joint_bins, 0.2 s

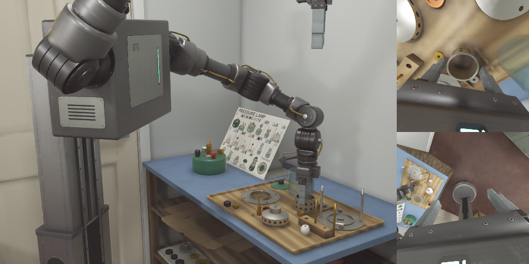R joints 141 -1 -131 70 -74 61 150, 555 -103 607, 0 0 -100, 0 -100 0, 110. L joints 60 46 -85 65 -66 -11 95, 520 453 53, 0 0 -100, 18 98 0, 82. Torso joints 891. Base. Camera 580 -1041 639, -28 93 -23, 96 28 -2

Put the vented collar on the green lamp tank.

128 128 128 128 128 128 128 255 128 128 128 128 128 128 128 182 128 128 128 128
